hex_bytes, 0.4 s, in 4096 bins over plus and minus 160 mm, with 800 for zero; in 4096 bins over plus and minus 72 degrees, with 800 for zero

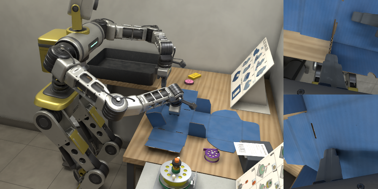R 194 758 1255, 18 78 60, -21 62 -75, 0. L 126 676 1322, 1 100 0, -28 0 -96, 0. Base. Camera 775, 1 47 88, 100 -3 0

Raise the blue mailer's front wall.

800800800800800800FE88FD80380C802822800FFF800800800
